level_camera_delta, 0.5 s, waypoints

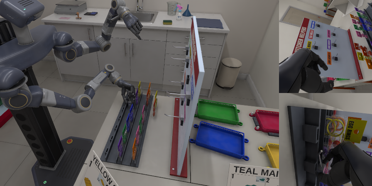R -63 741 900, 12 59 -80, 99 0 15, 12, tips 15 27 125, 15 66 126, 6 43 74, -10 40 66, -21 39 60. L -5 406 1086, 59 80 -12, -12 23 97, 16, tips 15 -25 124, 15 -69 126, 6 -43 74, -10 -40 66, -21 -39 59. Base. Camera 788, 0 60 80, 100 0 0

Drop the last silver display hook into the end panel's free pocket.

R501481500500500500488t501506499i501493499m500500500r500500500l500501499 L500500500500500500499t501500499i500500499m500500500r500500500l500500499 B500500500
